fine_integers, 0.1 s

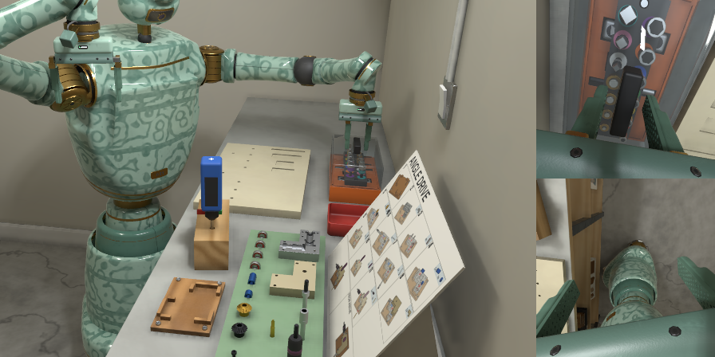R 378 -316 312, 1 0 -100, -53 -84 0, 110. L 625 330 122, 1 0 -100, -79 -62 -1, 41. Base. Camera 1426 -858 631, -63 66 -40, 71 70 4
37787,-31603,31203,-30156,8742,-86,11000,62524,33007,12199,-28256,13719,-178,4050,0,0,0

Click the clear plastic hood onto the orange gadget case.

37830,-31600,31176,-30158,8743,-81,11000,62566,33009,12305,-28240,13710,-163,4050,-4,21,-3
